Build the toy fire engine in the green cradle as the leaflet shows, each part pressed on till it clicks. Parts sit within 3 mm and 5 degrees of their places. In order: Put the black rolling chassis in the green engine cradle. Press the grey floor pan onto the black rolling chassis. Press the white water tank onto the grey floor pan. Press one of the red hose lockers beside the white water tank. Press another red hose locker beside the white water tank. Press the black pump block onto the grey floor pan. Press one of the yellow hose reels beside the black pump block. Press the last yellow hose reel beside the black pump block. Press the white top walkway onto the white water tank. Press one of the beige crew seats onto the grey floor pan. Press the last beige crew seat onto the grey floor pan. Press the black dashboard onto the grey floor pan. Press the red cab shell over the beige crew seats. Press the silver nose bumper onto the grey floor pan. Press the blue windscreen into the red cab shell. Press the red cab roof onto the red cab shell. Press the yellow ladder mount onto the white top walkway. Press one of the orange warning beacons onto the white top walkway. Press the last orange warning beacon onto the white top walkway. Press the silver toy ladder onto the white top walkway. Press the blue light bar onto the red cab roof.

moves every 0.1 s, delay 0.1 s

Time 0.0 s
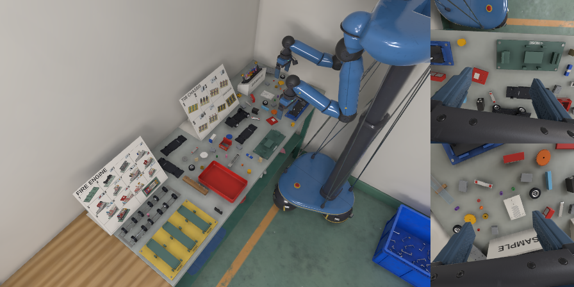C551 R609813643500600500428500430094e683772619 L600813553500600500429500430094e669778519

hold
B500504503
B502515512
B503529523
B503539531
B503544535
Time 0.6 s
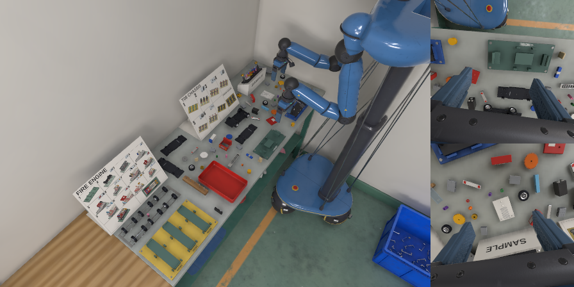C551 R599813635499600499432499427094e676772614 L595812544499600499432499427094e665778514

B504543534
B504536528
B502523519
B500509509
hold
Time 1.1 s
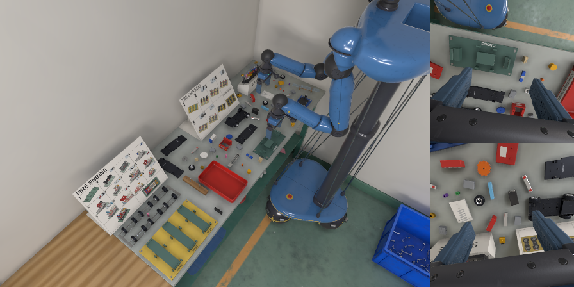C551 R575813609501600501440501420094e653772598 L580814518501600501440501420094e654778497

hold
hold
hold
R496500496
hold
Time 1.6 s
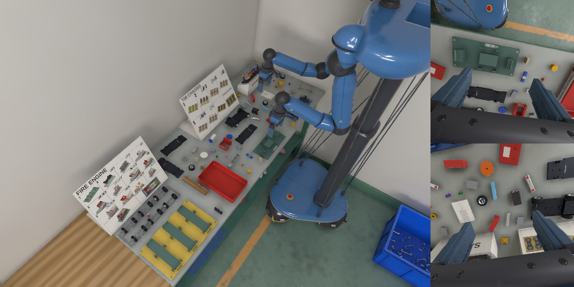C551 R577813611500600500440500420094e654772598 L582813521500600500440500420094e655778497

hold
hold
hold
L493505512500493500479
L484511523500486500500
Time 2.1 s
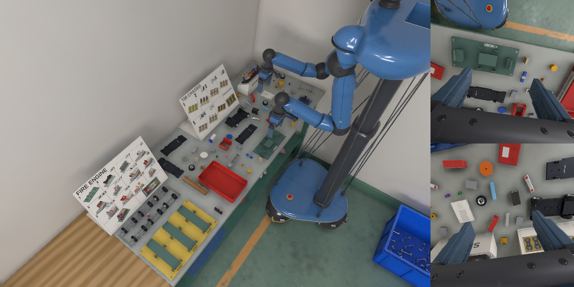C551 R577813611500600500440500420094e653772598 L582813521500600500441500419094e654778497

L478515531500480500500
L475517537500476500500
L474517542501475500500
L474517543501475500500
L475517543501475500500
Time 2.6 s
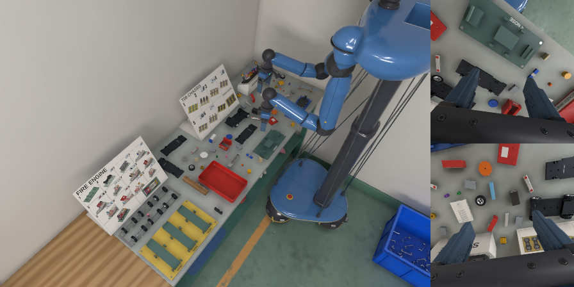C551 R576813610500600500440500420094e653772598 L568822540500600500479500402073e638781500

L474518542501474501500
L474518542500474501500
L473518542501474500500
L473518542501474500500
L473518542501474501500
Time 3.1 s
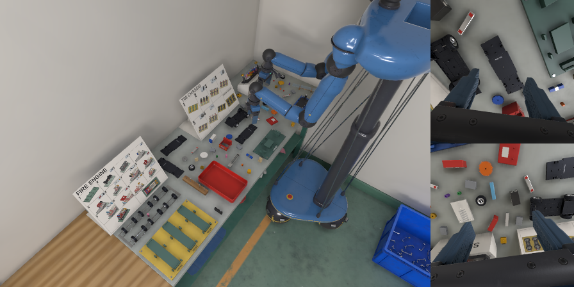C551 R576813611500600500440500420094e653772598 L554833564500600500528499404073e619781513

L474518542501475501500
L475517541501475500500
L477517537500476500500
L480518531500479501500
L487520520501487501500
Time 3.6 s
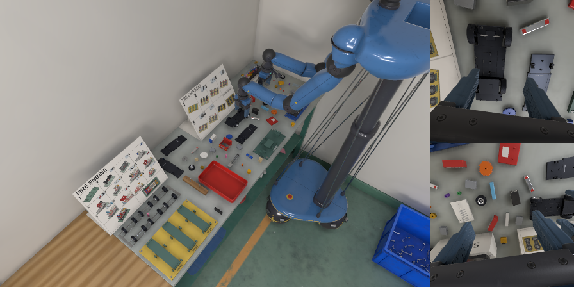C551 R576813611500600500440500420094e653772598 L541843586501600499569499427073e600773531

L494520508
L498512501
hold
L500500499
hold
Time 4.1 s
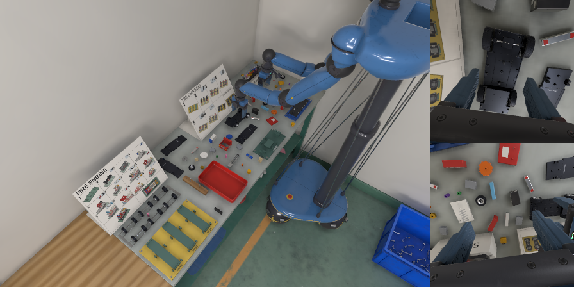C551 R576813611500600500440500420094e653772598 L538849590500600500574500433073e595768537

L500501500
L498507499
L497514498
L498517499
L499517500
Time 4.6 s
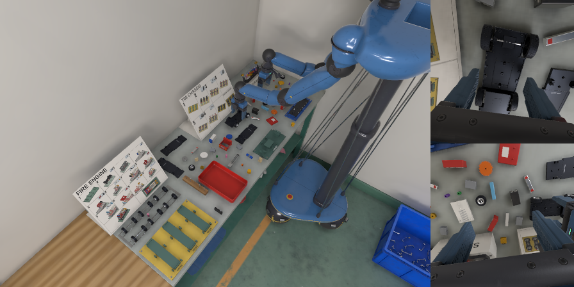C551 R576813611500600500440500420094e653772598 L537854589500600500574500432073e593767538

L500515500
L500512500500501500460
L501508500500501500460
L500503500500500500460
L500501500500500500460
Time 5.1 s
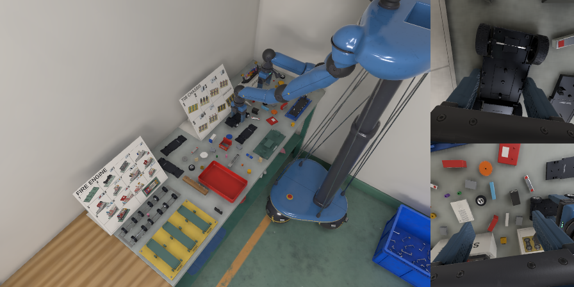C551 R576813611500600500440500420094e653772598 L537861589500600500573500432065e589764542

L500500500500500500490
L501500500500500500490
L500500500500500500490
hold
hold
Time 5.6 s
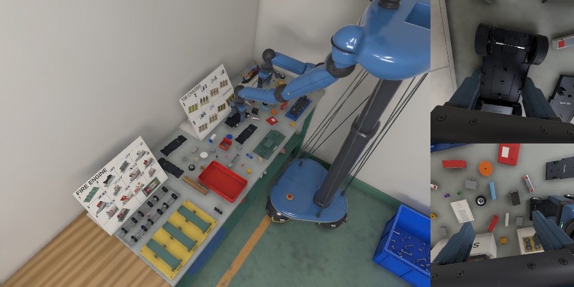C551 R576813611500600500440500420094e653772598 L537861589500600500573500432065e589764542

hold
hold
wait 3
L500500499
hold
hold
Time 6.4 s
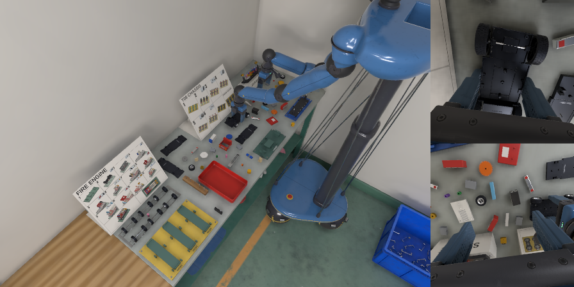C551 R576813611500600500440500420094e653772598 L537861589500600500573500432065e589764542

hold
L500487499
L501471499
L501459498
L502454497500501500500
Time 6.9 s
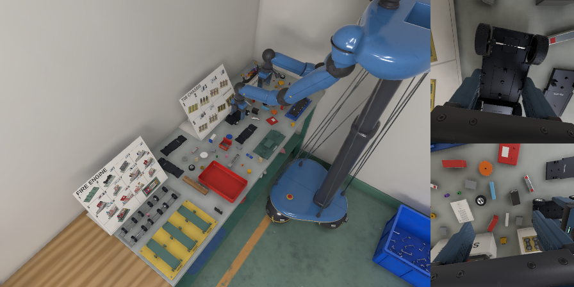C551 R576813611500600500440500420094e653772598 L537852589500600500573500432065e593767539

L504464493500509500500
L505479491500518500500
L505490491499523500500
L504495492499526500500
L504497492500528499500
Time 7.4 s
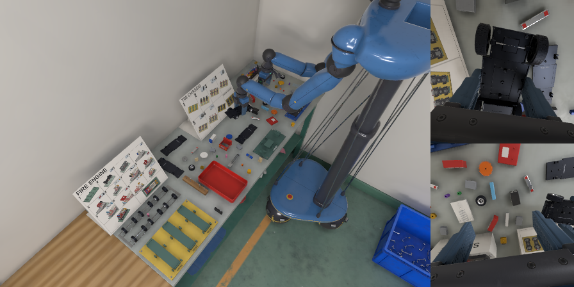C551 R576813611500600500440500420094e653772598 L540839585500600500551500414065e599772532

L504497492500528499500
L505498491500528500500
L505499490500528500500
L505500489500528500500
L505500490500527500500
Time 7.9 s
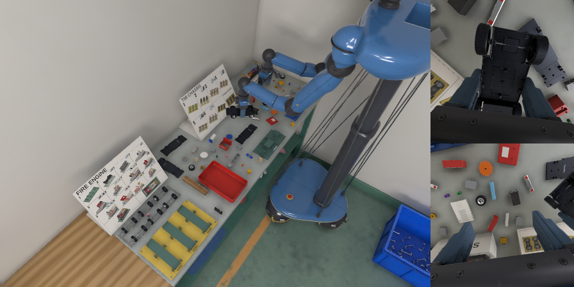C551 R576813611500600500440500420094e653772598 L542838580500600500499500400065e602774528

L506501490500527500500
L506500489500528500500
L506500489500528500500
L506500489500528500500
L506500489499528500500
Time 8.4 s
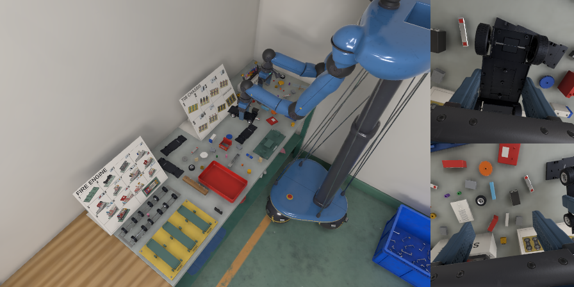C551 R576813611500600500440500420094e653772598 L545838574500600500448500414065e607777524

L506501489499528500500
L505500490500528500500
L505500490500527500500
L505500490500527500500
L506501489500528500500
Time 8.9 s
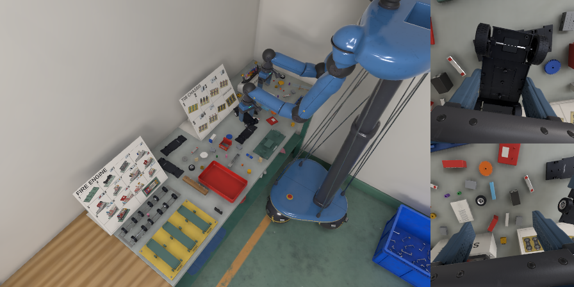C551 R576813611500600500440500420094e653772598 L548839568500600500412500453065e611779520

L506500489500528500500
L506500489500528500500
L506500489500528500500
L505500489500528500500
L505501489500528500500
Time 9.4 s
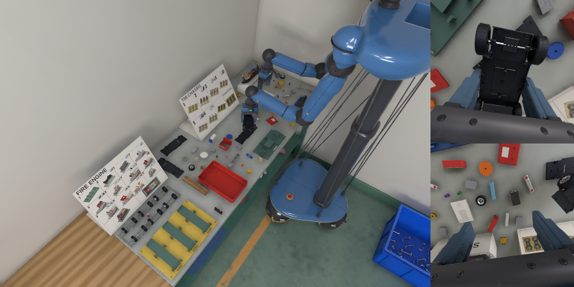C551 R576813611500600500440500420094e653772598 L551839562500600500400500505065e615780515

L505500490500527500500
L506500490500526500500
L505500491500524500500
L504500493500520500500
L503500494500514500500
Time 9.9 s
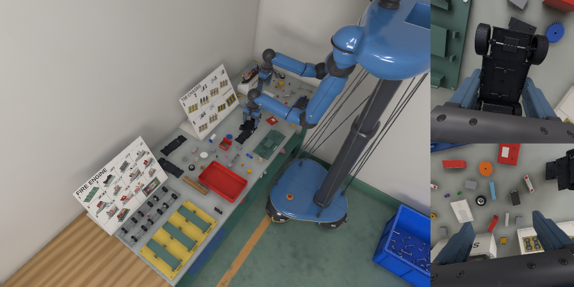C551 R576813611500600500440500420094e653772598 L554839557500600500415500552065e620781512

L501500497500507500500
hold
hold
hold
L511499492
L523499483
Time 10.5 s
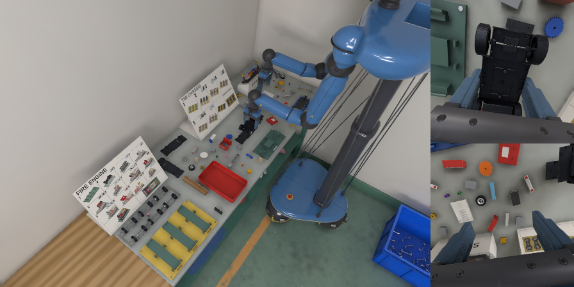C551 R576813611500600500440500420094e653772598 L554839555500600500420500560065e621781511

L532500476500501500500
L537500472
L540500470
L539502471
L532512476
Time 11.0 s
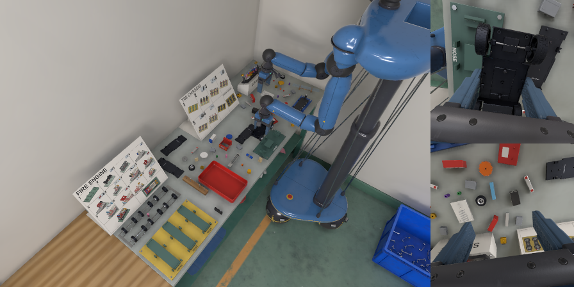C551 R576813611500600500440500420094e653772598 L571839542500600500421500561065e639781499

L524522482
L513525490
L504522497
L500512500
hold
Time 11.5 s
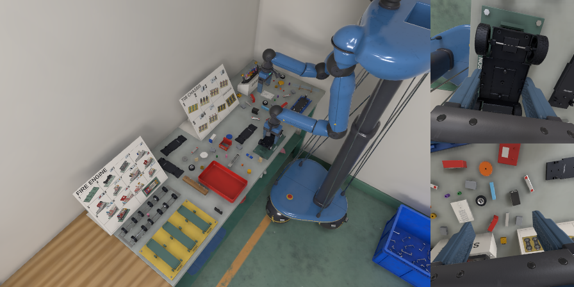C551 R576813611500600500440500420094e653772598 L582850534500600500421500561065e649779493

hold
hold
hold
L500500500
L500501500
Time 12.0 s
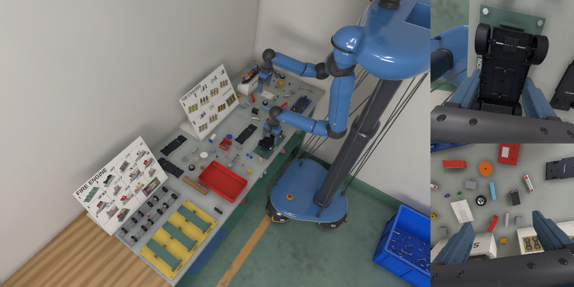C551 R576813611500600500440500420094e653772598 L582850534500600500421500561065e649779493

L500503500
L500508500
L500513500
L500512500
L500507500
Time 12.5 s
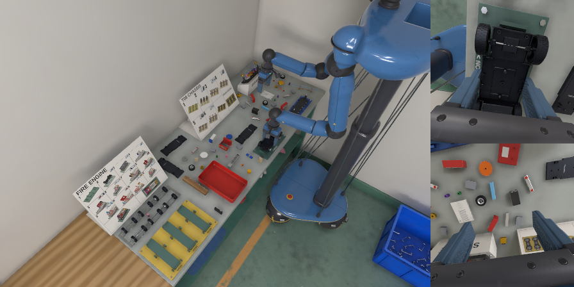C551 R576813611500600500440500420094e653772598 L582854534500600500421500561065e649779493

L500504500
L501505500
L500506500
L500505500
L501504500
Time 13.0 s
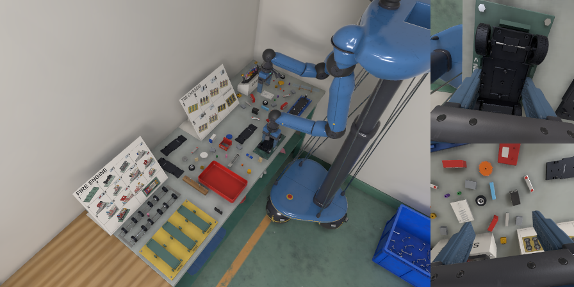C551 R576813611500600500440500420094e653772598 L582858534500600501421500561065e648779494

L501503500
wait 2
L501502500
L501501500500500500510
L501500500500500500507
hold
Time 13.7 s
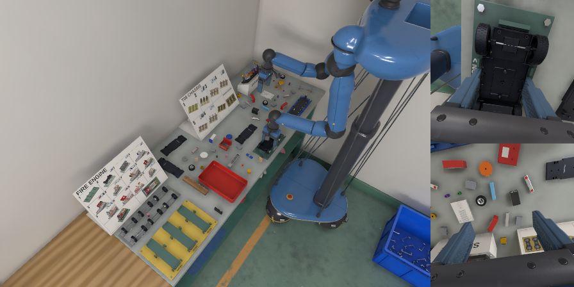C551 R576813611500600500440500420094e653772598 L582858534499600500420499561065e648779493

hold
hold
hold
hold
hold
R502496512500499500471 L498485497
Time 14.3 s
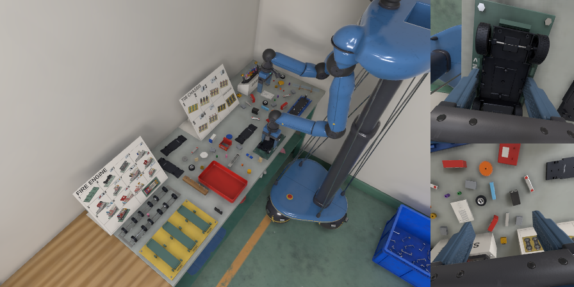C551 R576813611500600500440500420094e653772598 L582858534500600500420500561072e648779493

R504492526500498500500 L495470494500500500460
R506489537500497500500 L486464487499500503460
R508487544500497500500 L477461479498500506460
R508486547500497500500 L473460475498499507460
R507486547500496500500 L471461473498499507500
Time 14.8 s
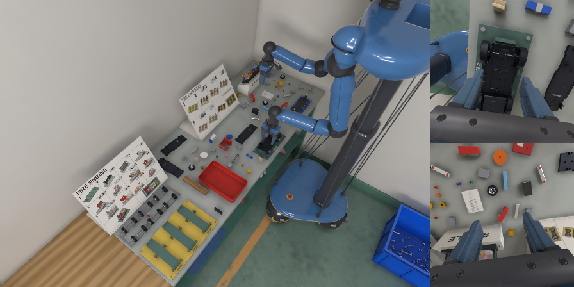C551 R579809626500600500443500418065e653771604 L576843528495600499421497561052e651778495

R507486547500496500500 L470461472497500508500
R507486547501497500500 L470460471497500508500
R508486547501497500500 L471460472497499507500
R508486548501496500500 L471461472497499507500
R508486548501496500500 L470461472498499507500
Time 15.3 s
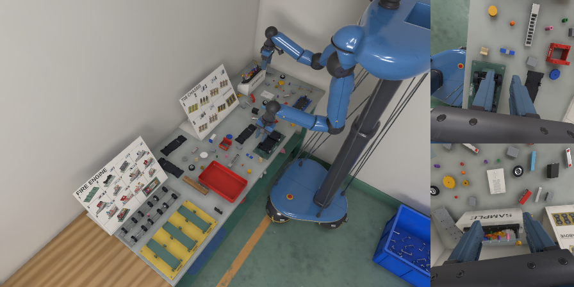C551 R583801652500600500449499414065e650766615 L560821513482598495421488560027e648780501

R508486547500497500500 L470460472498499507500
R507485547500497500500 L471460472497500508500
R507485547501496499500 L471460472497500508500
R508486547501496499500 L471460472498499507500
R508486546500497500500 L471461472498499507500
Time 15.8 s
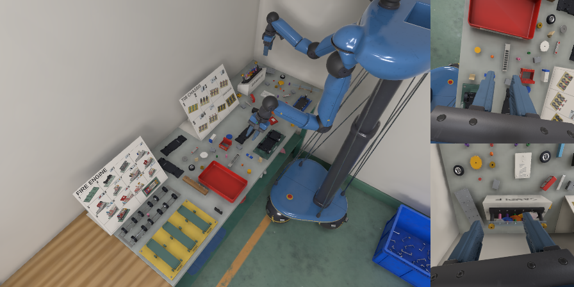C551 R587793679500600500455500411065e646758630 L544799498468594492423479560027e634782505

R508485547500497500500 L471461473498499507500
R507485547501496500500 L472460473498499507500
R507487544501497501500 L473462474498499507500
R507488540500497501500 L475465475498500507500
R506489532500497500500 L480472480498500505500
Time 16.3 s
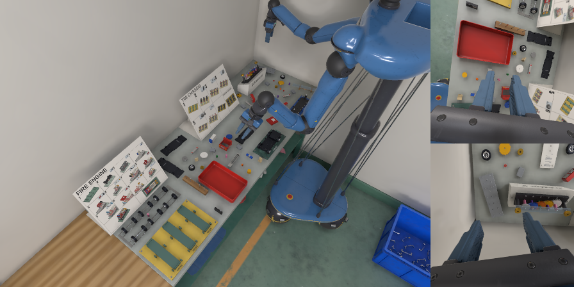C551 R592786704500600500461500408065e644743646 L528777483456589488425471559027e612780501

R504491523 L486479485499499504500
R502496512 L492488492
hold
R500500500501500500500
R500499500
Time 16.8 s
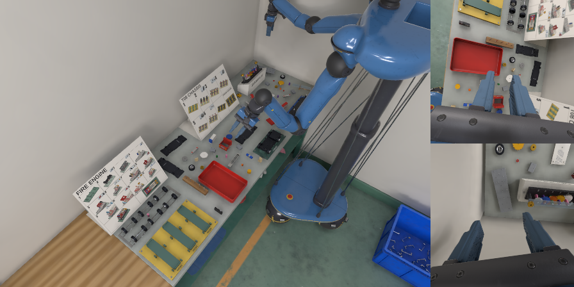C551 R593782715500600499464499407065e643733654 L522768476451586487427467560027e602777498

hold
R501502500 L501502500
R500506500e500507500 L500506500e501507500
R500511500e500512500 L500511500e499512500
R500515500e500516500 L500515500e499516500
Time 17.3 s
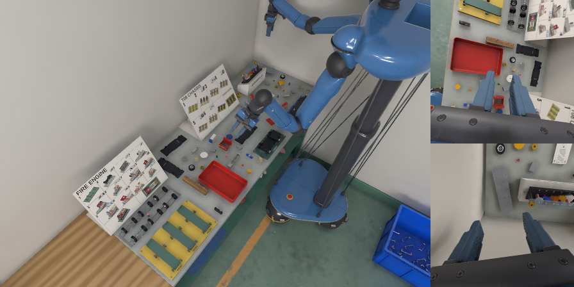C551 R594784715500600500464500407065e643734653 L522769476451586487427467560027e602778498

R500518500e500519500 L500518500e500518500
R500522500e500521500 L500522500e502521501
R500525500e500522500 L500525500e504522501
R500524500e500522500 L500524500e503522501
R500522500e500522500 L500522500e501521500
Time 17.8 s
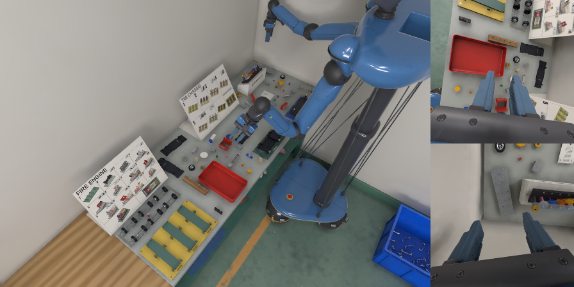C551 R593795715500600500464500407065e644745653 L522781477451586487427467560027e603789498

R500520500e500521500 L501520500e500521500
R500520499e500521500 L501520500e500521500
R500520500e500521500 L500520499e500521500
R501521500e500521500 L500521499e500521500
R501519500e500521500 L500520500e500520500
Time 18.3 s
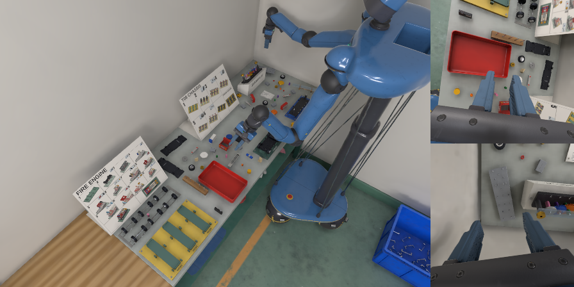C551 R593807715500600500464500407065e643757653 L522793476451586487427467560027e604801498

R500520500e500520500 L500520500e501520500
R500520500e500520500 L500519500e500520500
R500518500e500520500 L501519500e499520500
R500519500e500521500 L501520500e500521500
R500521500e500521500 L500521500e500521500
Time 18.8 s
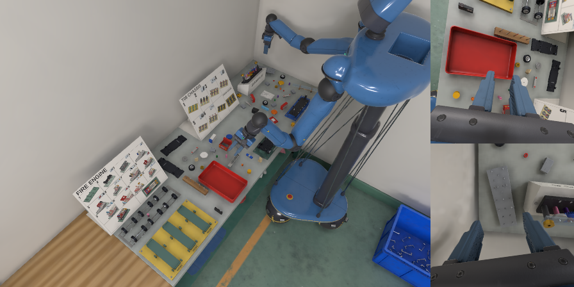C551 R593818715500600500464500407065e644768653 L522804476451586487427467560027e604812498

R500522499e500521500 L500521500e500521500
R500520500e500521500 L500519500e499520500
R500519500e500520500 L500519500e499520500
R501519500e500520500 L500519500e500520500
R501520500e501520500 L500521500e501520500
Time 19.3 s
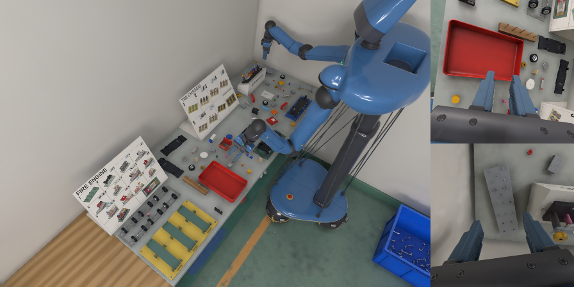C551 R593830715500600500464500407065e643780653 L522816477451586487427467560027e603824498

R500519500e500520500 L500520500e500520500
R500519500e500520500 L501519500e499520500
R500519500e500520500 L501519500e500520500
R500520500e500520500 L500520499e500520500
R500520500e500521500 L500519499e500520500
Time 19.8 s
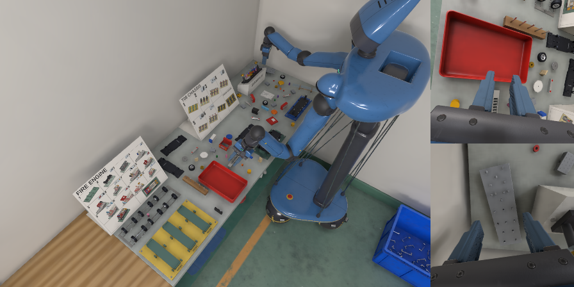C551 R593841715500600500464500407065e644791653 L522827477451586487427467560027e604835498

R500517500e500520500 L500517500e498519499
R500513500e500519500 L500513500e495518499
R500508500e500513500 L500509500e496513499
R500504499 L500504500
hold
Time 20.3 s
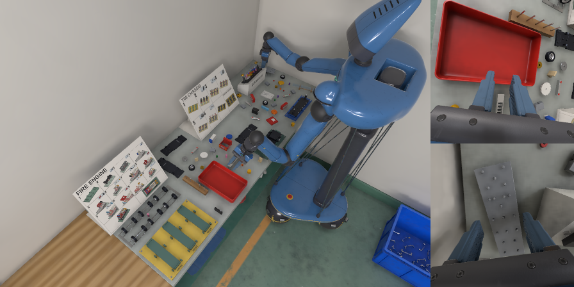C551 R593849715500600500464500407065e643801653 L522835477451586487427467560027e602845498

hold
R501501500
hold
hold
R500506500500499500500
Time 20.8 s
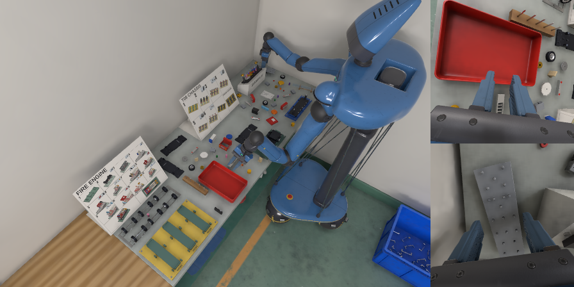C551 R593850715500600500464500407065e643801653 L522835477451586487427467560027e602845498

R499517499500498500500
R499522499500498500500
R500520499500499500460
R500513500500500500460
R500507500500500501460
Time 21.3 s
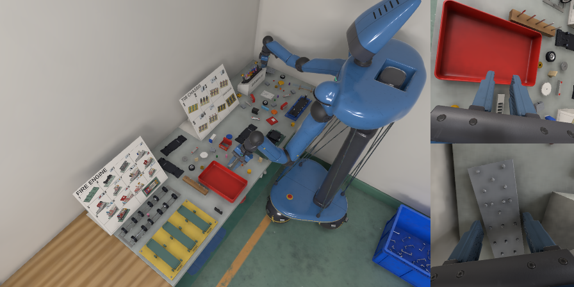C551 R593858715500600500466500406065e644802653 L522835477451586487427467560027e602845498

R500502500500500501460
R500501500500500500490
R500501500500500500490
R500501500500500500490
hold
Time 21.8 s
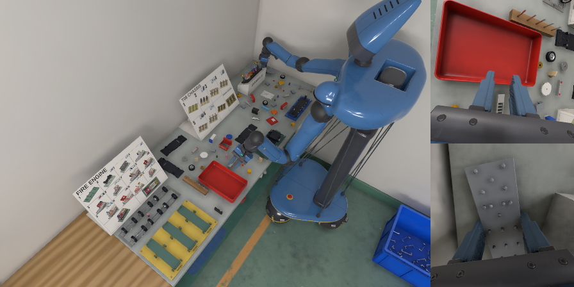C551 R593859715500600500466500406057e644802653 L522836477451586487427467560027e602845498

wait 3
R500498500 L500497500
R500493500e501495499 L500492500e500493500
R500487500e501487499 L500487500e502486500
R501482500e500481500 L501483499e502481501
R501478500e500480500 L501479499e500480500
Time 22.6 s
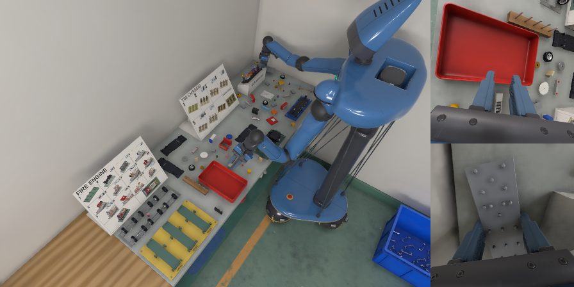C551 R593856715500600500466500406057e644799653 L521832477451586487427467560027e602841498

R500474500e500480500 L500474500e496478499
R500475500e500480500 L500475500e497479499
R500479500e500481500 L500479500e500480500
R500480500e500481500 L500481500e500481500
R500481500e500481500 L500481500e501481500
